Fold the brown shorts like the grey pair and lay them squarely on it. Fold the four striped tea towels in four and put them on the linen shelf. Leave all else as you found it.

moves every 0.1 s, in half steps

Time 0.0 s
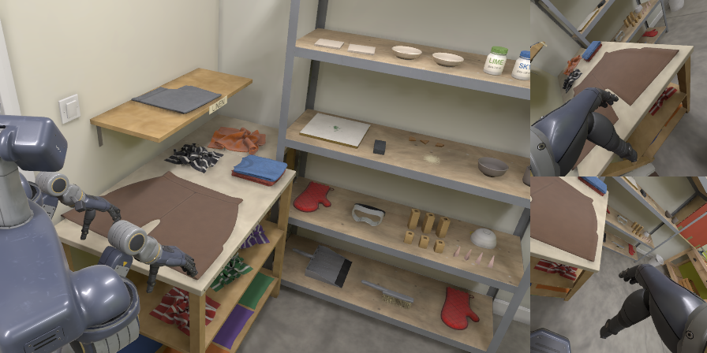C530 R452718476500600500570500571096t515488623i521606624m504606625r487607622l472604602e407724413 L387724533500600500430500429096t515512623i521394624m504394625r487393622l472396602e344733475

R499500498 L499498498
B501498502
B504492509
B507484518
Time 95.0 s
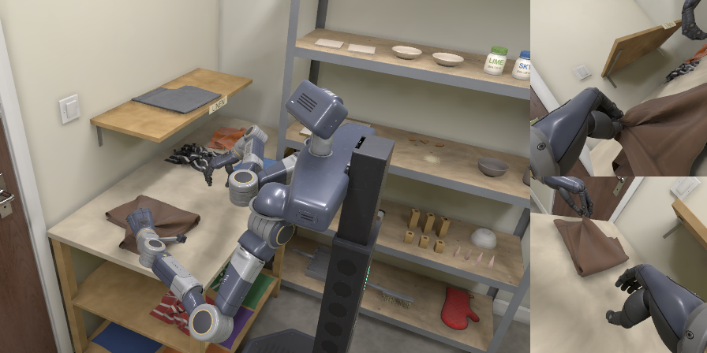C530 R472726617491600500401491494050t515514625i521579626m504579625r487580622l473582610e498686548 L413736561471566569525575439000t511460624i521451625m501448627r487453622l472451609e484731451

L498496501495532497500m504514493
L498496501496532501500
L500496500498532501500i497522489
L500496500498532499500
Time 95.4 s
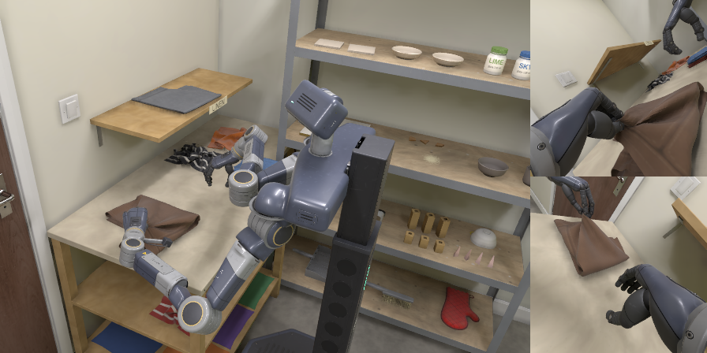C530 R472726617491600500401491494050t515514625i521579626m504579625r487580622l473582610e498686548 L413735561489568572510573433000t511460624i521451625m501448627r487453622l472451609e476728455

L498498501496532499500
L498496501496532501500t509461479
L498496501498532501500
L498496501498528501500
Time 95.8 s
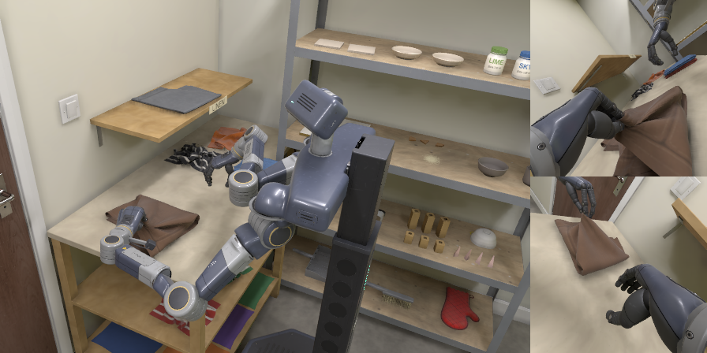C530 R472726617491600500401491494050t515514625i521579626m504579625r487580622l473582610e498686548 L412735561506570572493572431000t511460624i522451625m501447627r487453622l472451609e467722460

L499496502498522501500
L501498502498514501500
L502498499498506501500
hold
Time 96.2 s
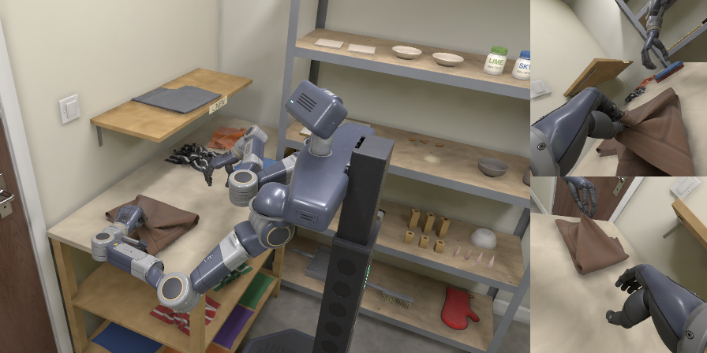C530 R472726617491600500401491494050t515514625i521579626m504579625r487580622l473582610e498686548 L412735561513570570487571431000t511460624i522451625m501447627r487453622l472451609e462718464

hold
hold
hold
Le492482494
L504498501e483462484
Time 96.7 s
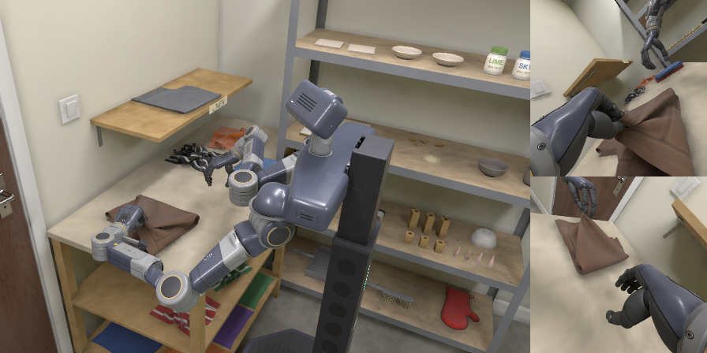C530 R472726617491600500401491494050t515514625i521579626m504579625r487580622l473582610e498686548 L412735561513570570487571431000t511460624i522451625m501447627r487453622l472451609e461717464

Le480452480
Le480452487
Le479450491
Le480450495
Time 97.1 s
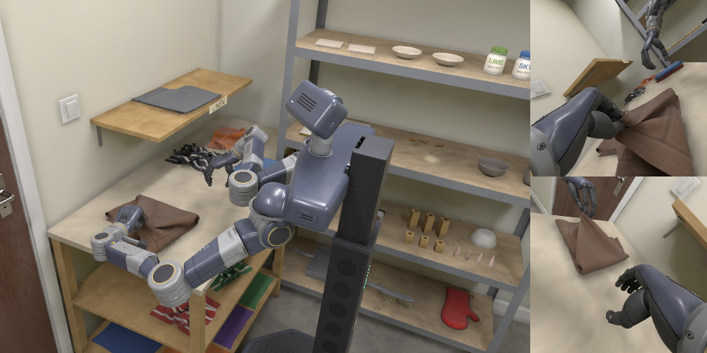C530 R472726617491600500401491494050t515514625i521579626m504579625r487580622l473582610e498686548 L412735561512571570487571431000t511460624i522451625m501447627r487453622l472451609e457706460

Le481450499
L502498501e479450506
Le481450507
Le482452511
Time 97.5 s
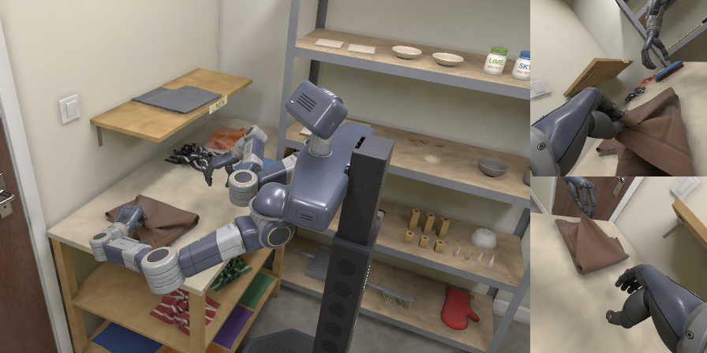C530 R472726617491600500401491494050t515514625i521579626m504579625r487580622l473582610e498686548 L412735561512571570487571431000t511460624i522451625m501447627r487453622l472451609e453695459

Le483452515
Le484454519
L503498503498496499500
L506500507494488500500
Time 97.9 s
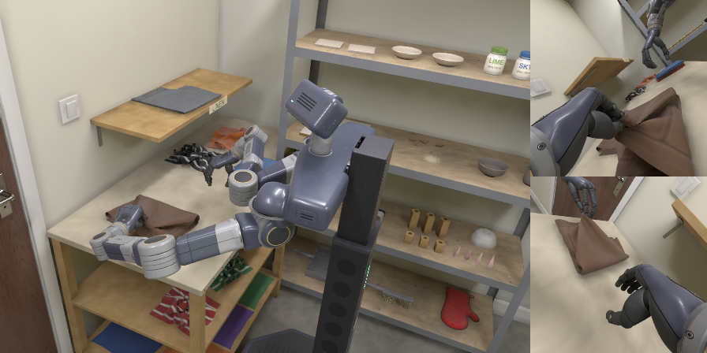C530 R472726617491600500401491494050t515514625i521579626m504579625r487580622l473582610e498686548 L412735561511571569489570429000t511460624i522451625m501447627r487453622l472451609e451685461

L506504509488480501500e506480482
L507506511485476500500e509474479
L507508513485472500500e506478484
L505508513484472500500
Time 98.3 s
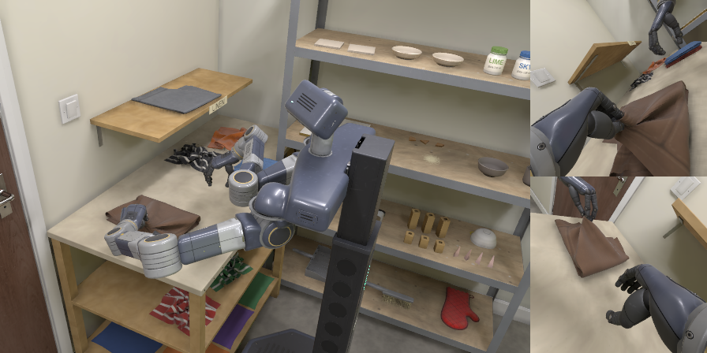C530 R472726617491600500401491494050t515514625i521579626m504579625r487580622l473582610e498686548 L413737563498579562504562422000t511460624i522451625m501447627r487453622l472451609e453681457

L505510513484472500500
L505510513484472500500
L504510514483472498500
L504512514484472496500
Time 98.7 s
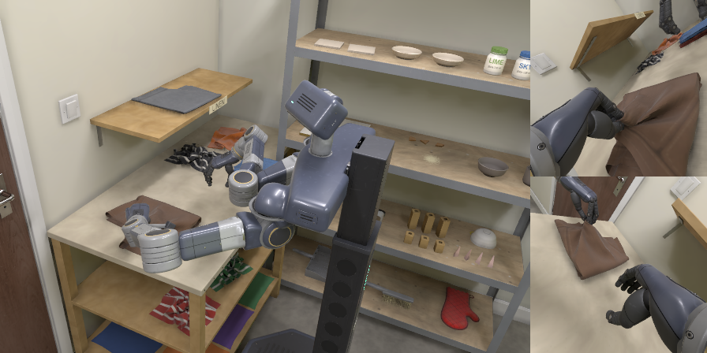C530 R472726617491600500401491494050t515514625i521579626m504579625r487580622l473582610e498686548 L413740566488586550522551417000t511460624i522451625m501447627r487453622l472451609e453676456

L502514516484472496500
L500514515484472496500
L500514515484472494500
L500514515486474493500
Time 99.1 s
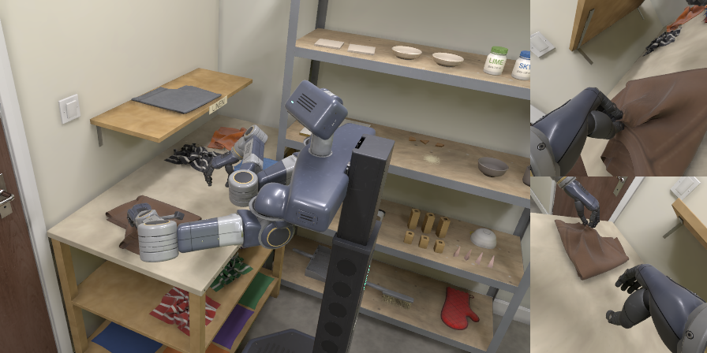C530 R472726617491600500401491494050t515514625i521579626m504579625r487580622l473582610e498686548 L412744568483592536542540418000t511460624i522451625m501447627r487453622l472451609e451673461

L501510512488478495500
L500508508491484496500
L502504506494492500500
hold
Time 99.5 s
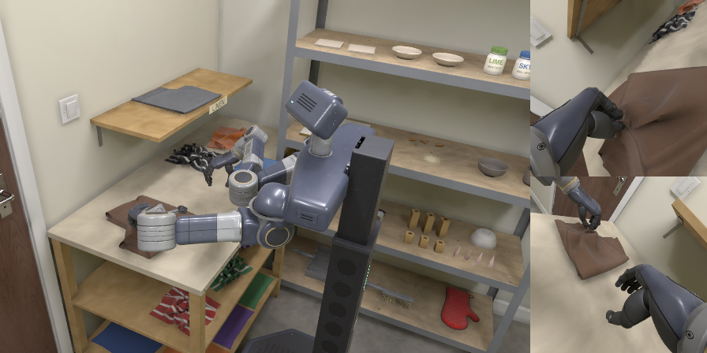C530 R472726617491600500401491494050t515514625i521579626m504579625r487580622l473582610e498686548 L412746569481594529550534421000t511460624i522451625m501447627r487453622l472451609e449670466

L502498501500500500500
hold
hold
Lt508473487i498512494m503507495r499494501l499494501
Lt505499498i500492501m502490500r499483501l498484502
